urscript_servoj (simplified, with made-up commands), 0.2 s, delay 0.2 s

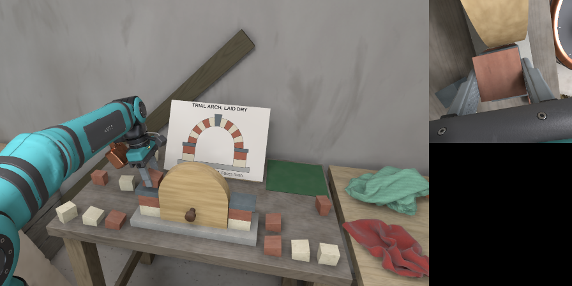R joints 10 -13 112 -14 82 -82, 505 -131 163, -6 -23 -97, -96 27 0, 50. Base. Camera -253 -265 696, 88 -7 -48, -7 -100 2
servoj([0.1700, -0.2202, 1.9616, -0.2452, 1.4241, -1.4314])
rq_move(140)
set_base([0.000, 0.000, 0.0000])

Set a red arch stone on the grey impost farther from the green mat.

servoj([0.1871, -0.2185, 1.9855, -0.2378, 1.3950, -1.4434])
rq_move(160)
